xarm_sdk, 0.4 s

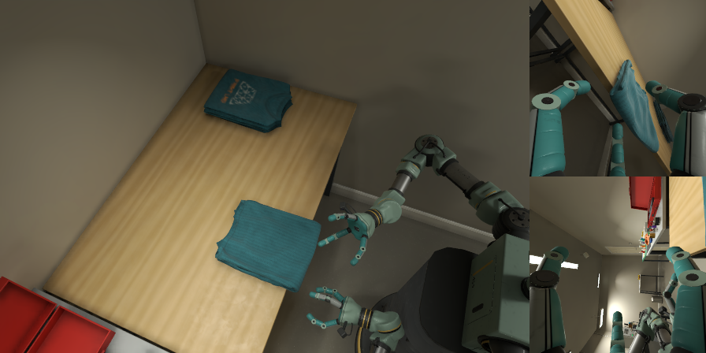R 519 2 224, 53 82 20, -37 43 -82, 142, tips 0 -82 146, 71 41 146, -71 41 146. L 521 143 39, 98 0 -18, 18 0 98, 89, tips 0 53 146, 45 -26 147, -45 -26 146. Base. Camera 520 492 1297, 23 -49 -84, -92 -39 -3
right.set_servo_cartesian([519.2, 1.5, 223.7, -76.6, 32.5, -25.6])
right.set_gripper_position(850)
right.move_thumb(0.0, -82.3, 146.1)
right.move_index(71.0, 40.7, 146.1)
right.move_middle(-71.2, 40.6, 146.2)
left.set_servo_cartesian([520.7, 143.5, 39.3, 100.3, -0.1, 90.1])
left.set_gripper_position(530)
left.move_thumb(0.0, 52.7, 146.3)
left.move_index(45.5, -25.7, 146.5)
left.move_middle(-44.9, -26.2, 146.3)
base.move(0.0, 0.0, 0.0)

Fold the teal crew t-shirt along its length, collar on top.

right.set_servo_cartesian([557.8, -35.9, 200.1, -74.0, 34.4, -45.8])
right.move_thumb(0.0, -82.5, 146.3)
right.move_index(71.3, 40.8, 146.2)
right.move_middle(-71.3, 40.6, 146.1)
left.set_servo_cartesian([520.8, 143.8, 39.9, 100.3, -0.2, 90.0])
left.set_gripper_position(531)
left.move_thumb(0.0, 51.9, 146.1)
left.move_index(45.7, -25.8, 146.6)
left.move_middle(-45.0, -26.2, 146.2)
base.move(-0.2, 0.0, 0.0)
